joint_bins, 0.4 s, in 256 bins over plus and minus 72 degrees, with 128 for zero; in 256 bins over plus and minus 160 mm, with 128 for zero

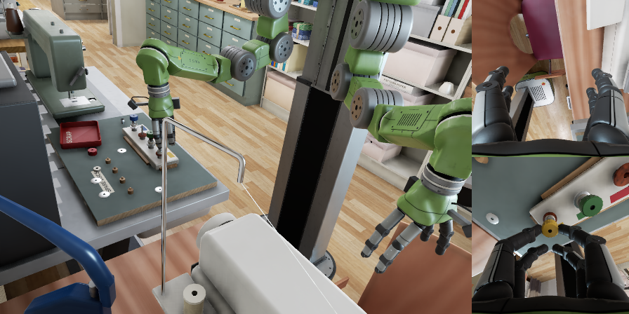R joints -4 -23 86 43 125 147 -112, 455 -152 101, -11 7 -99, -53 -85 0, 22, tips 19 -19 147, 18 19 146, -18 10 144, -18 -11 145. L joints 53 -18 95 38 115 154 -134, 332 527 181, 0 0 -100, 96 -28 0, 126, tips 18 74 147, 18 -74 147, -18 -74 147, -18 74 147. Torso joints 672. Base. Camera 904 659 625, -58 -63 -52, -78 62 12

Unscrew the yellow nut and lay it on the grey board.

125 127 136 117 121 124 55 14 128 128 128 128 127 128 128 128 128 128 128 128 128 128 126 130 126 130 126 255 128 128 128 128 128 128 128 128 128 128 128 128 128 128 128 128
